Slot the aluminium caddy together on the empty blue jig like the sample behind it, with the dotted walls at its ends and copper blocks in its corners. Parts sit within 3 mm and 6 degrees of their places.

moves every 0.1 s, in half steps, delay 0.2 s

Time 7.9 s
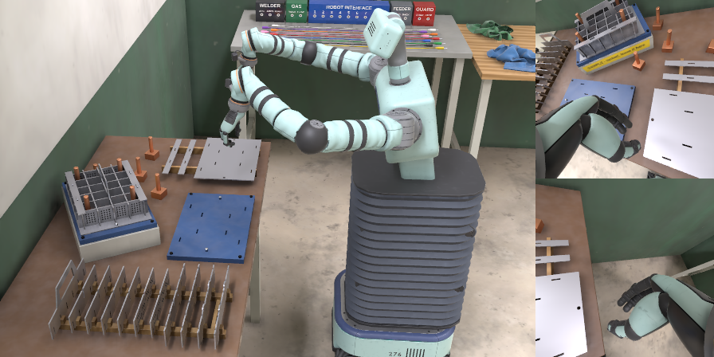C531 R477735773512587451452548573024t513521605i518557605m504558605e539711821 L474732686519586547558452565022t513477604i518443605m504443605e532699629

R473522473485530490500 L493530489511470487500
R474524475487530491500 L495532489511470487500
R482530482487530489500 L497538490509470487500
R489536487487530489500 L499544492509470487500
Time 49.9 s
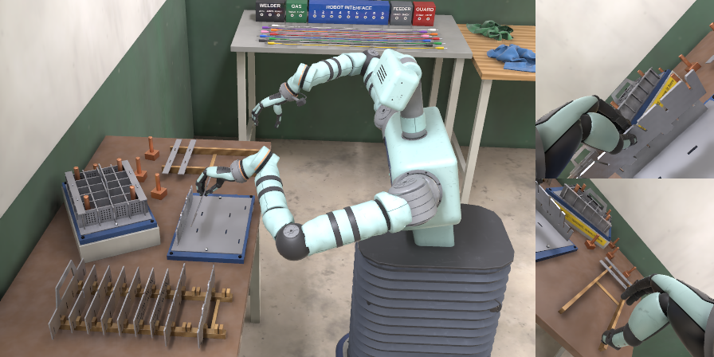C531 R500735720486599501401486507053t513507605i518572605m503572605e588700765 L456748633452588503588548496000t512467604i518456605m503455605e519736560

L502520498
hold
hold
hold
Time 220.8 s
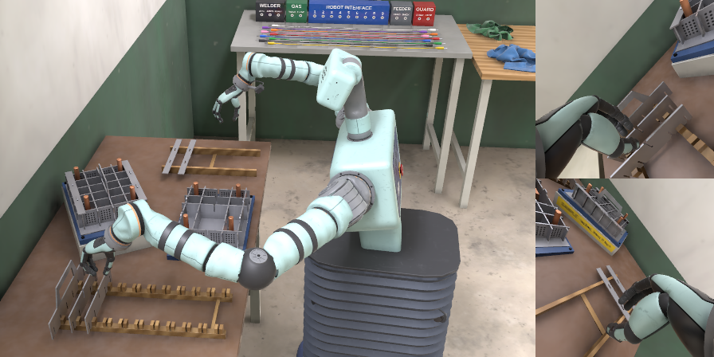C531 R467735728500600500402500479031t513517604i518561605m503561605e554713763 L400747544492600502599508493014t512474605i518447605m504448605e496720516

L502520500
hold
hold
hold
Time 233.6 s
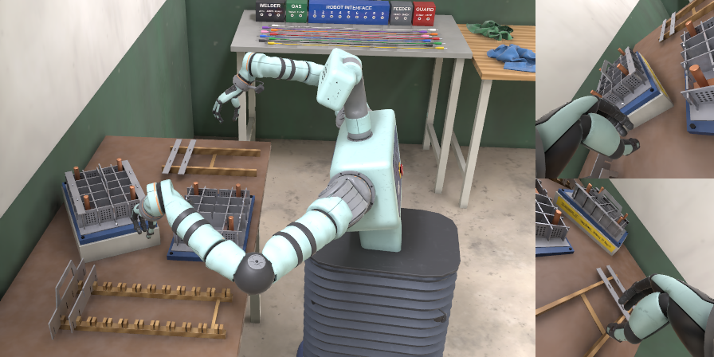C531 R467735728500600500402500479031t513517604i518561605m503561605e554713763 L421745582492599507570511429014t512474604i518447605m503447605e495724517

L452496437502464504500
L452496437502464504500
L450498437500464504500
L450498437500464504500
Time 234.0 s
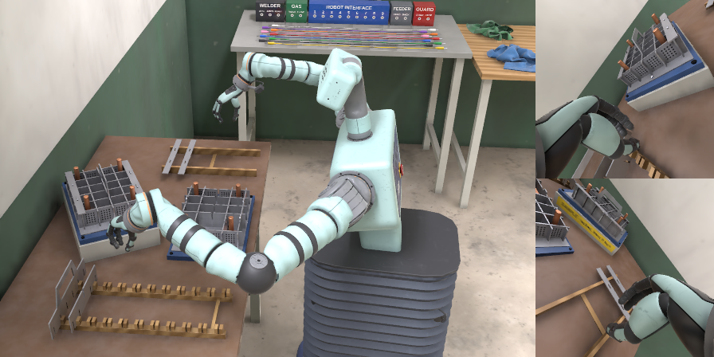C531 R467735728500600500402500479031t513517604i518561605m503561605e554713763 L410745567488599505586513451014t512474604i518447605m503447605e496723517

L450496439502464504500
L450498441502464504500
L454506443500464504500
L459516450500468502500
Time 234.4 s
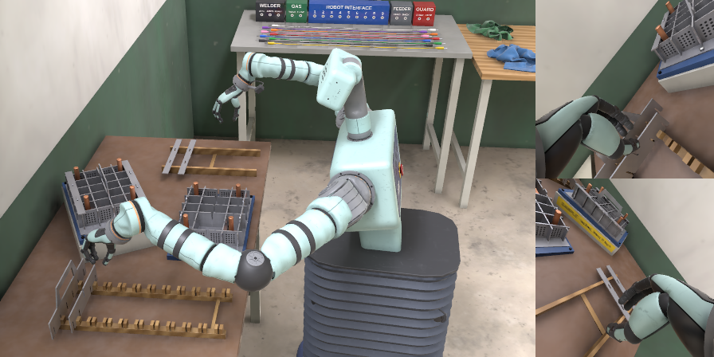C531 R467735728500600500402500479031t513517604i518561605m503561605e554713763 L398745553485599503596516476014t512474604i518447605m503447605e494723519

L475526469500482502500
L493532489500492502500
L502520498
hold
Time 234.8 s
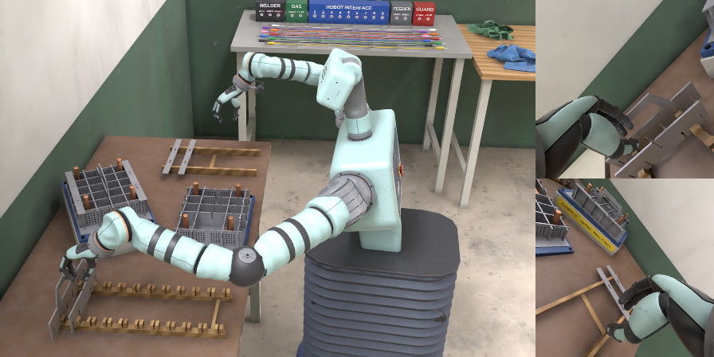C531 R467735728500600500402500479031t513517604i518561605m503561605e554713763 L389749542483599501599517497014t512474604i518447605m503447605e490724523

L502498500
hold
L502500502
L502512500
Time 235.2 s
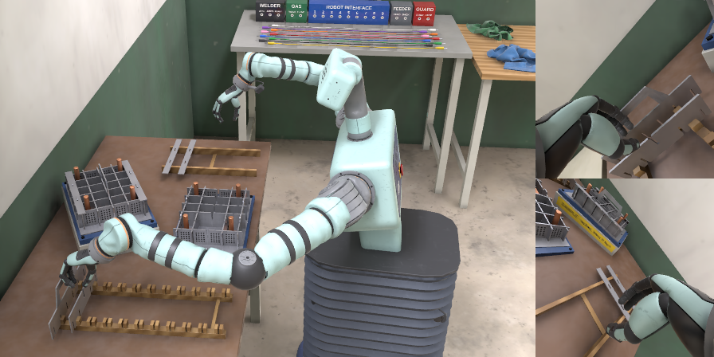C531 R467735728500600500402500479031t513517604i518561605m503561605e554713763 L389752542483599500599517499014t512474604i518447605m503447605e490725523

L502524498500502502500
L502532500
L502532500
L502528500
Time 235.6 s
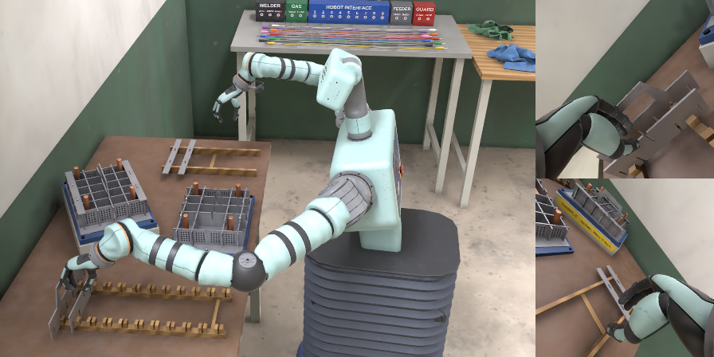C531 R467735728500600500402500479031t513517604i518561605m503561605e554713763 L389756542482598500598518498014t512474604i518447605m503447605e491727523

L504520500
L504510500
hold
hold
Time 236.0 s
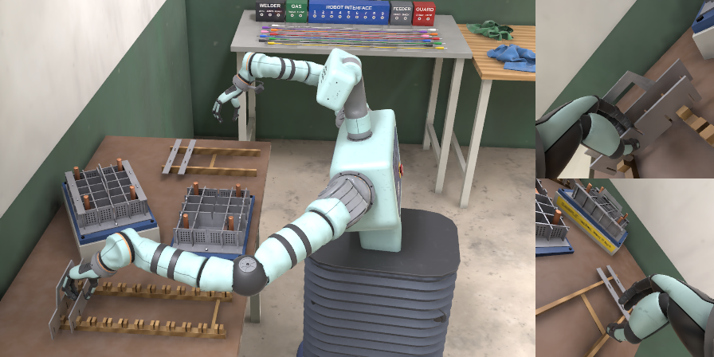C531 R467735728500600500402500479031t513517604i518561605m503561605e554713763 L389762542482598500598518498014t512474604i518447605m503447605e491730523

Lt500498500i500503500m500502500
Lt500495500i500505500m500504500
Li500505500m500504500
Lt500496500i500506500m500505500
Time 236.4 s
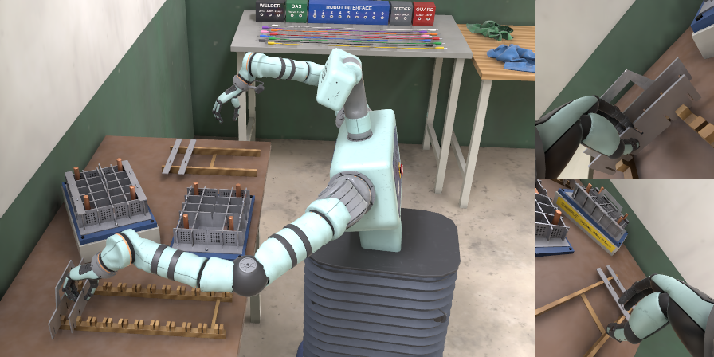C531 R467735728500600500402500479031t513517604i518561605m503561605e554713763 L389763542482598500598518498012t512473604i518449605m503448605e491730523

Lt500496500i500506500m500505500
Lt500496500i500506500m500505500
Lt500499500m500505500
Lt501496498i499503498m501501499
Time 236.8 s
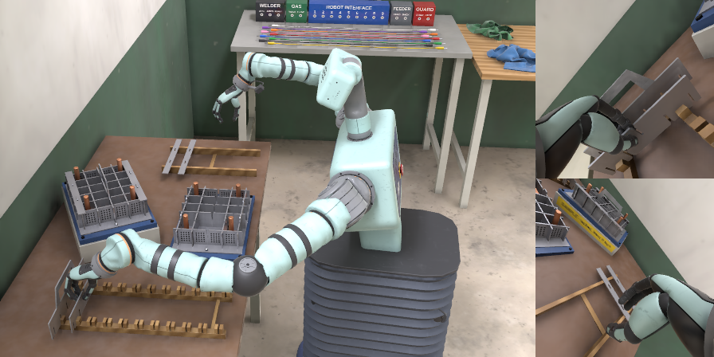C531 R467735728500600500402500479031t513517604i518561605m503561605e554713763 L389763542482598500598518498001t512468605i518455606m503454605e491730523

Lt501492497i499505497
Li499504498
Li499505499m500502499
Lm500503499
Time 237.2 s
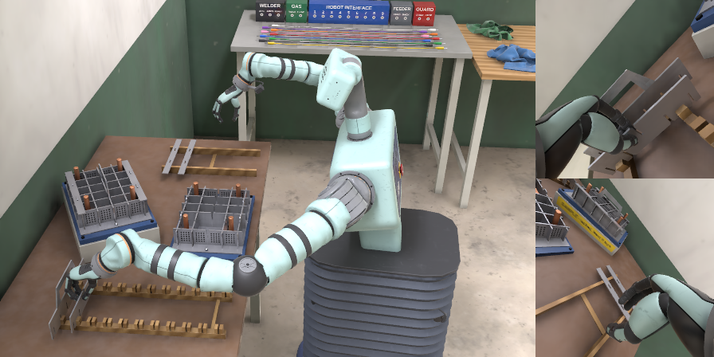C531 R467735728500600500402500479031t513517604i518561605m503561605e554713763 L389763542482598500598518498000t513468604i518456605m504454605e491730523

hold
Li500506498
L502496502
hold
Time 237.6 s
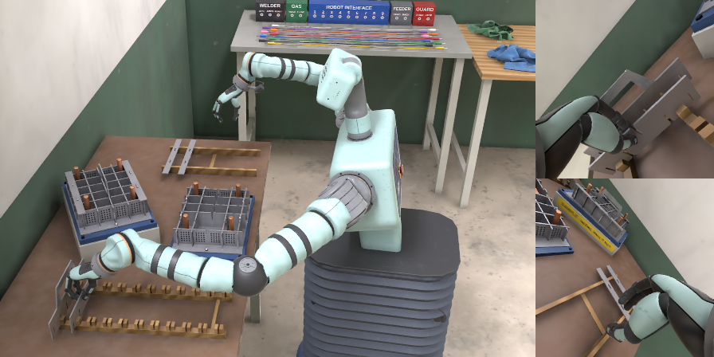C531 R467735728500600500402500479031t513517604i518561605m503561605e554713763 L389763542482598500598518498000t513467604i517456606m504455605e491730523

L504496500
hold
hold
L502484498501500494500
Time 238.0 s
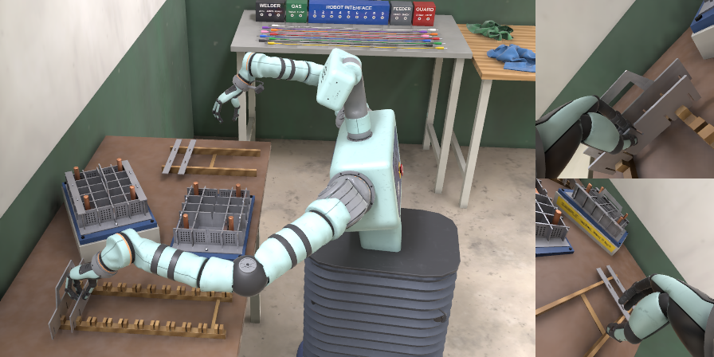C531 R467735728500600500402500479031t513517604i518561605m503561605e554713763 L389763542482598500598518498000t513468604i518457606m504455605e491730523

L500472498503500488500
L500458502505502488500
L502444502505502490500
L504422500503500494500
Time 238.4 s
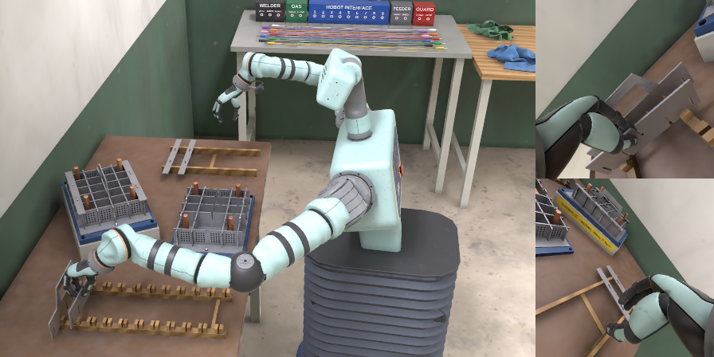C531 R467735728500600500402500479031t513517604i518561605m503561605e554713763 L389759542488599502599512498000t513468604i518456606m504455605e490728524

L508408501500500498500
L529416509500510500500
L557436516500520500500
L580464520500528500500
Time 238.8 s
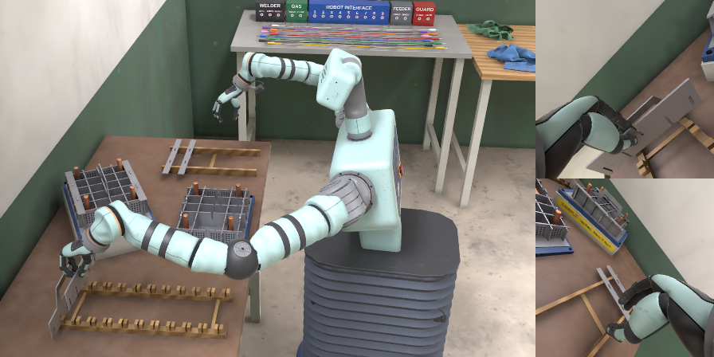C531 R467735728500600500402500479031t513517604i518561605m503561605e554713763 L390743542491600504600509497000t513468604i518457606m504455605e487721526

L592486524500534500500
L596496524502536498500
L596498526502536496500
L591498532500536498500
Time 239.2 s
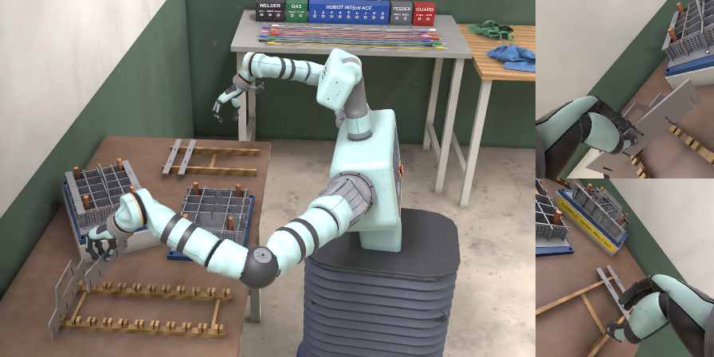C531 R467735728500600500402500479031t513517604i518561605m503561605e554713763 L407737547491599505596510475000t513468604i518457606m504455605e497718515

L587498535500536498500
L580498538502536496500
L574498544502538498500
L568498547502538498500
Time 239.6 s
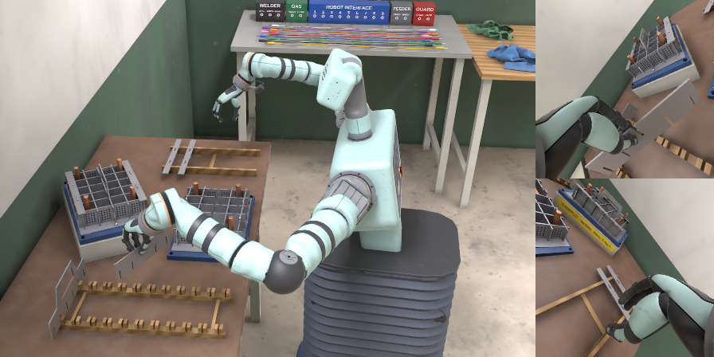C531 R467735728500600500402500479031t513517604i518561605m503561605e554713763 L426737555493600507586509450000t513468604i518457606m504455605e510714506

L561498551500536498500
L555498556500536498500
L548498563502536498500
L539498568502536498500
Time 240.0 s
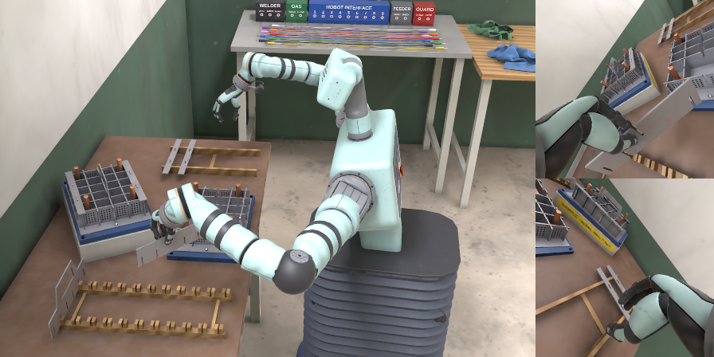C531 R467735728500600500402500479031t513517604i518561605m503561605e554713763 L440737565495600508570509429000t513468604i518457606m504455605e515711504

L533496570500536498500
L529496573500536500500
L526496577502536500500
L524494579502536498500
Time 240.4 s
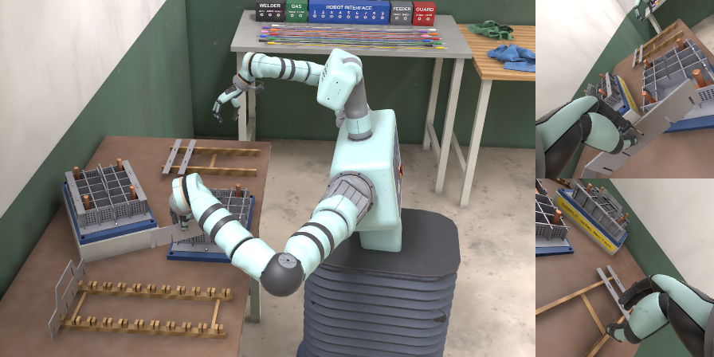C531 R467735728500600500402500479031t513517604i518561605m503561605e554713763 L448736580499600509548508413000t513468604i518457606m504455605e509716507

L522494577502536500500
L522496577500536500500
L522496577500534500500
L522494579502534500500
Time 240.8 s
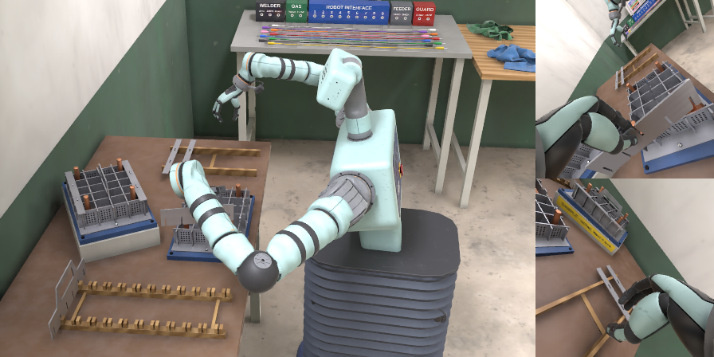C531 R467735728500600500402500479031t513517604i518561605m503561605e554713763 L452736598501600509522508403000t513468604i518457606m504455605e497721515

L520498574502534500500
L517520554502526500500
L511542533502516500500
L507546515
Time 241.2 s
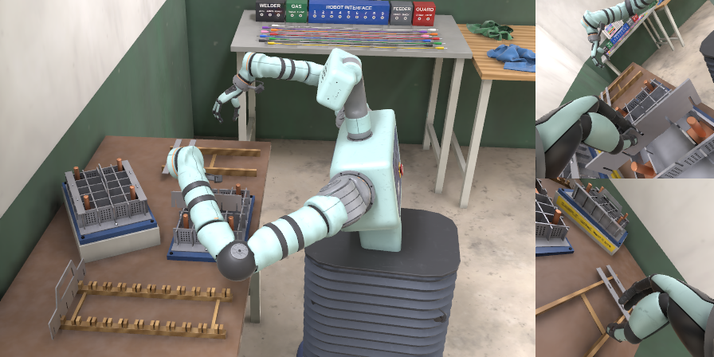C531 R467735728500600500402500479031t513517604i518561605m503561605e554713763 L456737614504600508497508400000t513468604i518457606m504455605e485724529

L504538502500502500500
L504520496
hold
hold
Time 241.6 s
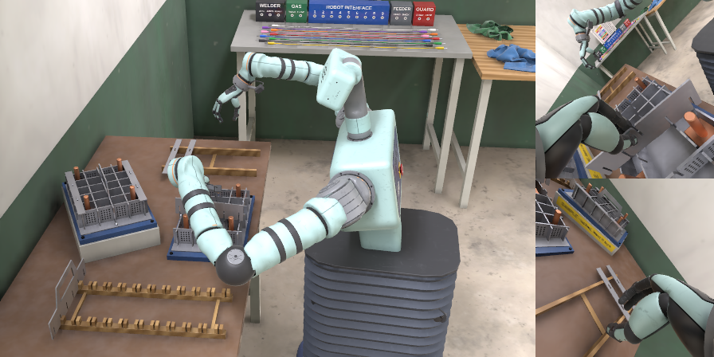C531 R467735728500600500402500479031t513517604i518561605m503561605e554713763 L457746617504600508492509401000t513468604i518457606m504455605e484731532

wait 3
L500496498
hold
hold
L502498498
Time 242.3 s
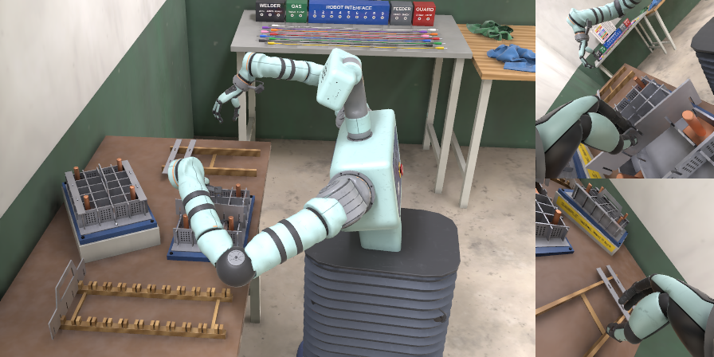C531 R467735728500600500402500479031t513517604i518561605m503561605e554713763 L457747617504600508492509401000t513468604i518457606m504455605e484731532

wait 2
L502500498502496498500e502514502
L500504498506492497500
L500506496506490497500
L500506496504492496500
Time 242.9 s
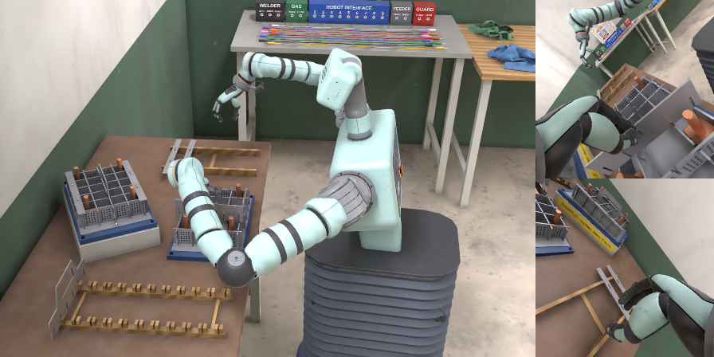C531 R467735728500600500402500479031t513517604i518561605m503561605e554713763 L457747617505599509493509401000t513468604i518457606m504455605e485732532

hold
L502498500502498500500
hold
L502496498500500500500
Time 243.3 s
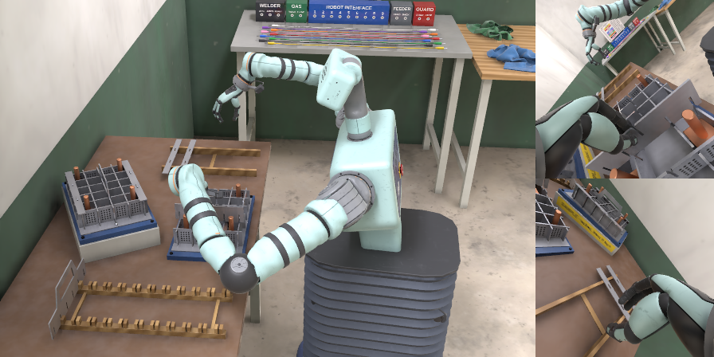C531 R467735728500600500402500479031t513517604i518561605m503561605e554713763 L457749617507599513499513401000t513468604i518457606m504455605e486735530

hold
hold
L502508498
L504520500500500498500
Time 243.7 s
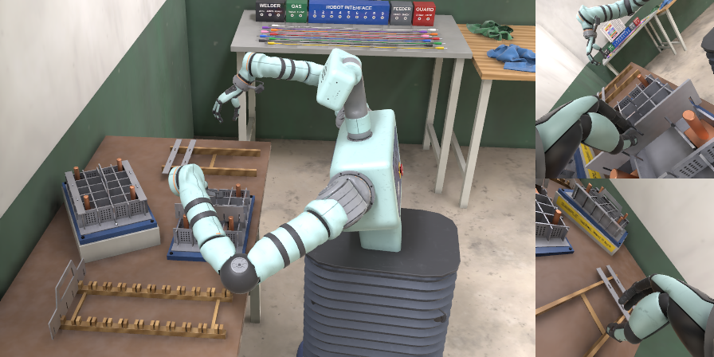C531 R467735728500600500402500479031t513517604i518561605m503561605e554713763 L457749617506599513499513401000t513468604i518457606m504455605e486735530

L504526500
L502526498
L502524498
L502520498
